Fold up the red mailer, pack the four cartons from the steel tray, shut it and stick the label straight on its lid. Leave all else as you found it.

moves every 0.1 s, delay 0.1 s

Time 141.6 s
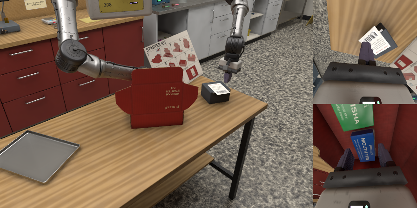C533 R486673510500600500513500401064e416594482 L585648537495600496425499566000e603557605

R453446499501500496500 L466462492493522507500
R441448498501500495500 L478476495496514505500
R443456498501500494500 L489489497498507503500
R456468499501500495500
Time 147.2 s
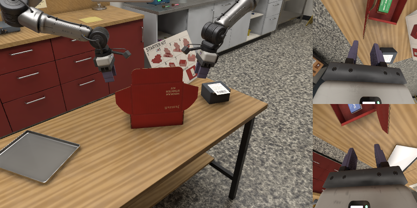C533 R451629499517599501500501400043e366556505 L544624498479598497487500599034e606543551

R523515471500492498500 L488525498
R516521483500496499500e523509497 L490527499
R511526492e517513501 L492528499
R505526500e511514503 L494525499
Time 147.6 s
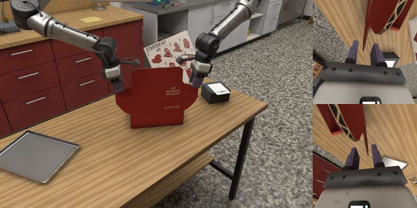C533 R461635487520598503512501401035e377559502 L540635496479598498488500599034e602550546

R503522503 L496520500
R501512502 L498511500
hold
hold
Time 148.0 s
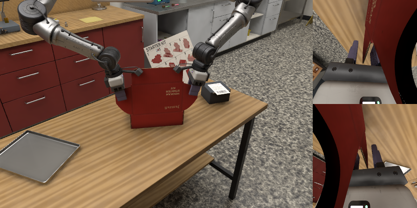C533 R462644487520598503512500401035e381564503 L538643496479598498488500599034e599555544

R500500500500500500465 L500500499500500500466
hold
hold
hold
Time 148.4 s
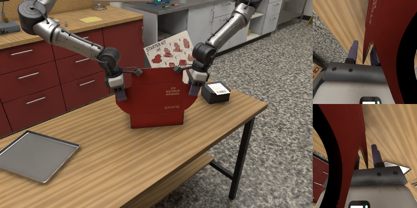C533 R462644487520598503512500401033e381564503 L538643496479598498488500599034e599556544

hold
hold
hold
hold
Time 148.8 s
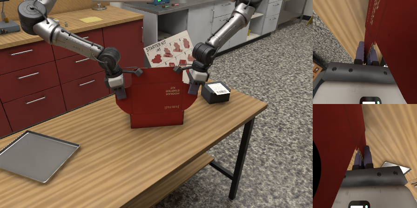C533 R462644487520598503512500401003e381564503 L538643496479598498488500599005e599555544

hold
L501500500
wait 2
R500500504500512500500 L500500504499488500500
R500500509499524500500 L498500508499476500500
R500500513499530500500 L496500512499470500500
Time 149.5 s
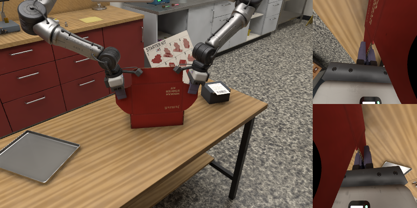C533 R462644487520598501507500400002e381564503 L538643496479598496483500598002e599555544

R501500512499530500500 L495500511499470500500
R503500511499530500500 L495500510499469500500
R504501511499531499500 L494501510499469501500
R505501511498531499500 L493501510498469501500
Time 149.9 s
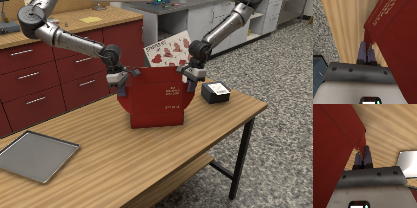C533 R463643492519598491465498406002e378570507 L536643501483598486443502582002e601557549

R506501511498531499500e505518511 L492501509498469501500
R506501510498530499500e507518511 L491501508498469501500
R507502510497530498500e509520513 L490502507497470502500
R508502509496531498500e511522514 L489502507496470502500
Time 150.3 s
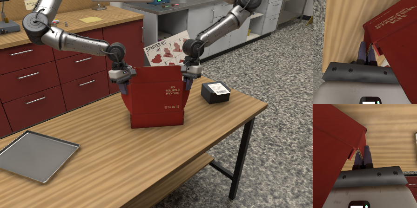C533 R465644497515597481429497430002e379578512 L533644505490597477414503550002e600561552

R509503510496531497500e513522515 L489502507496469502500e492517504
R509503508495528497500 L490503507495471503500e492517504
R508503508494525496500 L490503506494475503500
R507504508494522496500 L491503506493478503500
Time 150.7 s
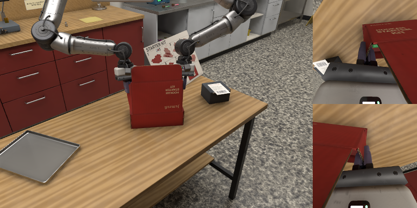C533 R468645500508595470406497466002e384586518 L529645507499595468401502510002e597568554

R506504508493519496500 L492504506492481503500
R504507509489514496500 L494507507489486502500
R502509511485509496500 L495509510485490501500
R500511513482505496500e502513515 L496511513482494500500
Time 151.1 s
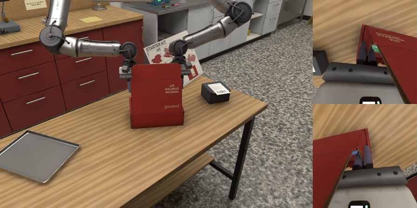C533 R471646503504590457400501493002e388594525 L526646510506590457401499483002e593575558

R499513514481502496500e501512515 L497513514481497498500
R499515513480501497500e502512516 L498514512480500497500
R498516513480500497500e504512517 L499516512480500497500
R499518511478500497500e506513518 L499518511479500497500
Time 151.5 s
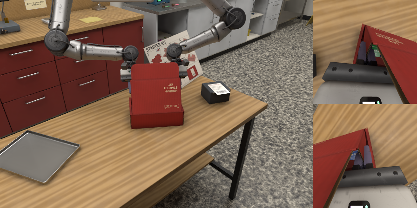C533 R471651508505575434400505497002e389599531 L524651515510575434402494479002e590582568

R498519510477499497500e508513519 L499519510478500497500
R499516509481499498500e508511516 L499516508482500498500
R499511506488500498500e507507511 L499510505489500499500
R500506503494500499500 L500505502495500499500
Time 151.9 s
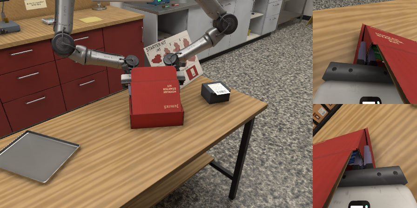C533 R470658512508552415400507495002e392604538 L524658519512551415402492482002e584590575

hold
hold
hold
L500500500501500499510
L501500500501501498516
